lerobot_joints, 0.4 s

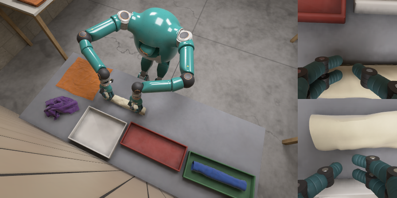R joints 106 55 -79 93 80 -76 -27, 599 -136 73, 26 0 -97, 0 100 0, 13, tips 0 -16 146, 12 14 147, -12 14 146. L joints 106 49 -77 89 -102 79 -25, 600 92 71, 26 -1 -97, -2 -100 0, 13, tips 0 16 145, 12 -15 147, -12 -14 147. Torso joints 410. Base. Camera 929 320 1116, -39 -15 -91, -40 91 2
{"right_j1.pos": 106.4, "right_j2.pos": 55.4, "right_j3.pos": -79.3, "right_j4.pos": 92.6, "right_j5.pos": 80.3, "right_j6.pos": -76.0, "right_j7.pos": -27.2, "right_grip.pos": 10, "right_thumb_x.pos": 0.0, "right_thumb_y.pos": -15.9, "right_thumb_z.pos": 145.7, "right_index_x.pos": 11.5, "right_index_y.pos": 14.4, "right_index_z.pos": 146.6, "right_middle_x.pos": -11.5, "right_middle_y.pos": 14.1, "right_middle_z.pos": 146.4, "left_j1.pos": 106.0, "left_j2.pos": 48.7, "left_j3.pos": -76.8, "left_j4.pos": 89.4, "left_j5.pos": -102.0, "left_j6.pos": 78.6, "left_j7.pos": -25.4, "left_grip.pos": 10, "left_thumb_x.pos": 0.0, "left_thumb_y.pos": 15.5, "left_thumb_z.pos": 145.4, "left_index_x.pos": 11.5, "left_index_y.pos": -14.8, "left_index_z.pos": 146.7, "left_middle_x.pos": -11.5, "left_middle_y.pos": -14.1, "left_middle_z.pos": 146.5, "t1.pos": 409.8, "forward.pos": 0.0, "left.pos": 0.0, "turn_left.pos": 0.0}

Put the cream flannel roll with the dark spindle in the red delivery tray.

{"right_j1.pos": 106.4, "right_j2.pos": 56.3, "right_j3.pos": -79.1, "right_j4.pos": 95.1, "right_j5.pos": 80.2, "right_j6.pos": -76.6, "right_j7.pos": -25.6, "right_grip.pos": 11, "right_thumb_x.pos": 0.0, "right_thumb_y.pos": -16.0, "right_thumb_z.pos": 145.3, "right_index_x.pos": 11.5, "right_index_y.pos": 15.1, "right_index_z.pos": 146.3, "right_middle_x.pos": -11.5, "right_middle_y.pos": 14.1, "right_middle_z.pos": 146.5, "left_j1.pos": 106.0, "left_j2.pos": 49.6, "left_j3.pos": -76.6, "left_j4.pos": 92.1, "left_j5.pos": -102.1, "left_j6.pos": 79.1, "left_j7.pos": -23.6, "left_grip.pos": 11, "left_thumb_x.pos": 0.0, "left_thumb_y.pos": 15.7, "left_thumb_z.pos": 145.5, "left_index_x.pos": 11.5, "left_index_y.pos": -14.4, "left_index_z.pos": 146.9, "left_middle_x.pos": -11.5, "left_middle_y.pos": -14.7, "left_middle_z.pos": 146.8, "t1.pos": 409.8, "forward.pos": 0.0, "left.pos": 0.0, "turn_left.pos": 0.0}
